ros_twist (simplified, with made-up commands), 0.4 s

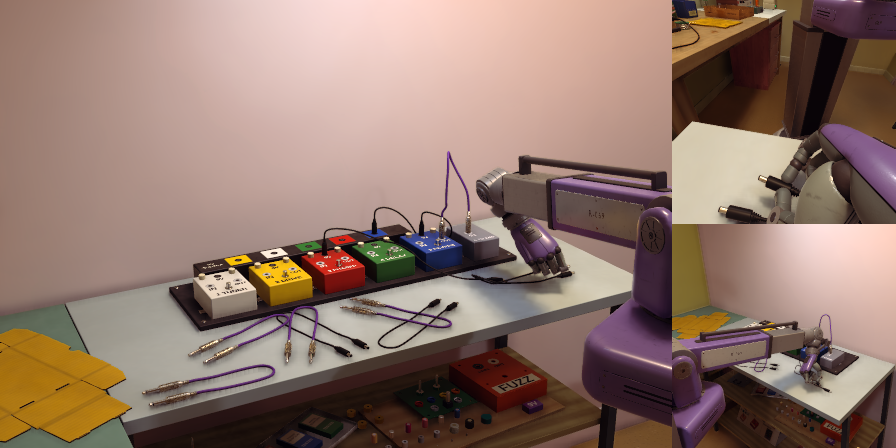R 454 -373 31, -19 -48 -86, -82 55 -12, 0, tips 17 37 105, 19 56 103, 7 33 71, -8 28 66, -17 31 57. Base. Camera -338 1301 797, 61 -72 -34, -77 -64 -2

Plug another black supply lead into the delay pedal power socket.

twist: {linear: {x: 0.086, y: 0.078, z: 0.056}, angular: {x: 0.11, y: -0.46, z: -0.30}}
gripper: {position: 0.001}
thumb: {thumb_x: 0.000, thumb_y: 0.000, thumb_z: 0.000}
index: {index_x: 0.000, index_y: 0.000, index_z: 0.000}
middle: {middle_x: 0.000, middle_y: 0.000, middle_z: 0.000}
ring: {ring_x: 0.000, ring_y: 0.000, ring_z: 0.000}
little: {little_x: 0.000, little_y: 0.000, little_z: 0.000}
cmd_vel: {linear: {x: 0.000, y: 0.000}, angular: {z: 0.000}}
